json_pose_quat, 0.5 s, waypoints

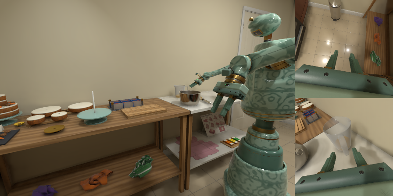R 574 -518 981, 77 30 -56, 36 -93 0, 52. L 328 573 1039, 36 37 -85, 72 -70 0, 36. Base. Camera 362 1166 1222, 41 -88 -22, -91 -42 -3
{"right": {"position": [0.574, -0.518, 0.981], "rotation": [0.085, -0.870, -0.161, -0.459], "gripper": 0.052}, "left": {"position": [0.328, 0.573, 1.039], "rotation": [0.105, -0.887, -0.374, -0.250], "gripper": 0.036}, "base": [0.000, 0.000, 0.000]}

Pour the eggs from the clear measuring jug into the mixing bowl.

{"right": {"position": [0.610, -0.510, 0.951], "rotation": [0.120, -0.855, -0.227, -0.451]}, "left": {"position": [0.327, 0.573, 1.039]}}
